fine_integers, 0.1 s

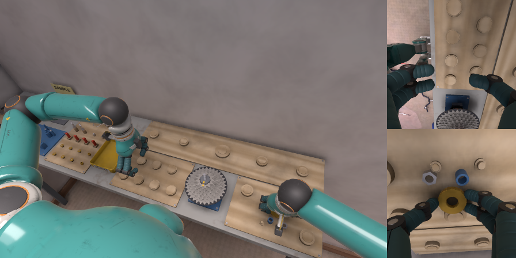R 349 -282 21, 25 3 -97, 0 100 3, 37, tips 0 -27 145, 12 27 146, -12 27 146. L 309 172 140, -1 2 -100, 100 -1 -1, 45, tips 0 32 130, 12 -30 131, -12 -31 131. Base. Camera 13 -206 749, 59 31 -74, 36 -93 -10
34850,-28213,2140,72,28911,409,3712,0,-2749,14486,1152,2664,14584,-1152,2681,14597,30946,17158,14001,-22138,-21984,-79,4522,0,3198,12954,1151,-3015,13065,-1151,-3054,13091,0,0,0

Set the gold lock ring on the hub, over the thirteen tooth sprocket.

34851,-28206,2149,71,28910,408,2211,0,-2097,14414,1151,2109,14546,-1152,2124,14549,30932,17141,13976,-22139,-21984,-79,4555,0,3274,12961,1152,-3089,13057,-1152,-3064,13081,8,-16,0
